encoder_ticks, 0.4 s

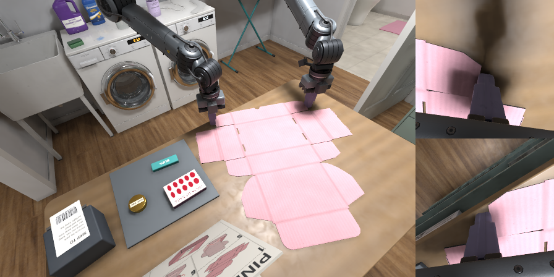R joints -33 15 -25 102 7 -67 43, 162 -168 875, 0 -1 -100, 35 94 -1, 0. L joints -17 8 -13 92 -14 -73 8, 297 196 876, 0 0 -100, 34 94 0, 0. Torso joints 786. Base. Camera 658 -411 1418, -60 26 -76, 49 87 -9
1671,2215,1760,3213,2125,1288,2538,0,1860,2143,1902,3089,1893,1218,2136,0,786,0,0,2048

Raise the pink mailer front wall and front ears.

1670,2243,1764,3220,2057,1297,2484,0,1722,2163,1901,3181,1968,1259,2204,0,786,0,0,2048
